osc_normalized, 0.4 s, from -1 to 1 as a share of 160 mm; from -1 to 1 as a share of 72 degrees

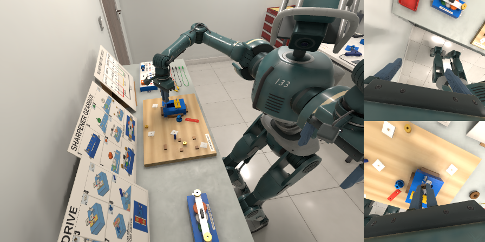R 459 -316 115, 1 -1 -100, 46 -89 1, 11. L 231 347 335, 0 0 -100, 0 -100 0, 110. Base. Camera 595 513 706, -19 -72 -67, -95 29 -5

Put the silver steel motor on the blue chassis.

[-0.284, -0.027, 0.004, -0.004, -0.001, -0.404, 0.87, 0.000, 0.000, 0.000, 0.000, 0.000, 0.000, -1.00, 0.000, 0.000, 0.000]
